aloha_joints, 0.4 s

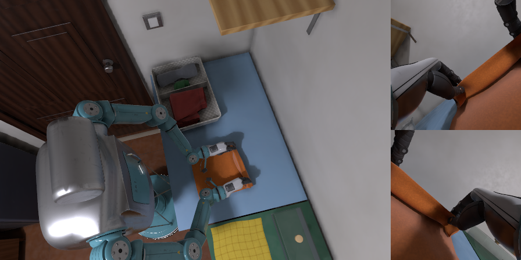R joints 43 21 -87 67 -58 -60 124, 588 -124 849, 77 0 -64, 64 0 77, 1, tips 16 35 124, 21 51 126, 5 52 127. L joints 53 10 -108 61 -42 -71 129, 582 61 850, 76 0 -65, -65 0 -76, 5, tips 18 -36 124, 23 -56 127, 6 -57 128. Torso joints 383. Base. Camera 363 -256 2044, 5 37 -93, 95 -32 -7
[0.923, 0.172, -1.883, 1.071, -0.726, -1.247, 2.251, 0.05, 0.018, -0.036, 0.124, 0.023, -0.056, 0.127, 0.006, -0.057, 0.128, 0.742, 0.360, -1.517, 1.163, -1.016, -1.049, 2.171, 0.01, 0.016, 0.035, 0.124, 0.021, 0.051, 0.126, 0.005, 0.052, 0.127, 0.383, 0.000, 0.000, 0.000]

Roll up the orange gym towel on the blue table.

[0.904, 0.161, -1.893, 1.043, -0.764, -1.282, 2.274, 0.00, 0.018, -0.062, 0.113, 0.019, -0.032, 0.117, 0.005, -0.043, 0.120, 0.727, 0.348, -1.524, 1.139, -1.063, -1.085, 2.207, 0.00, 0.018, 0.061, 0.114, 0.019, 0.030, 0.116, 0.005, 0.040, 0.120, 0.383, 0.000, 0.000, 0.000]
